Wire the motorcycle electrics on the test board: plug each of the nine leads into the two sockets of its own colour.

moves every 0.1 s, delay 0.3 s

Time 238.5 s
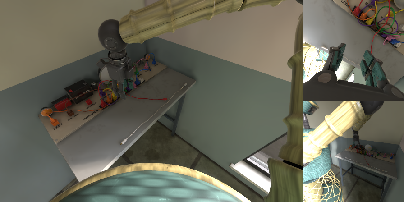C548 R471599355498600508543493590054e586507335

R531515519495492482500e484505507
R530515519495492481500e482505508
R530516519495492481500e481505508
R530517519495492482500e481506507
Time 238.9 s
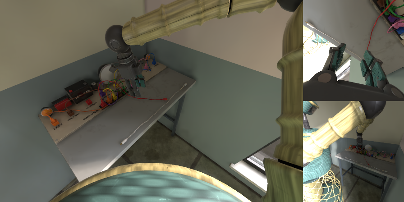C548 R485606364523597500531493595054e582510339

R529516519496492482500e481507507
R529516518497492482500e480507508
R528518517497492482500e475502505
R527520517497492482500e465495501
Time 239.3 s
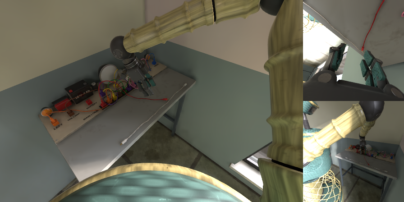C548 R498612372548587496517495598054e575513342

R525524516498492483500e465499502
R522527514498492485500e464503503
R518526511499494489500e465501501
R512519508500496492500e474502501
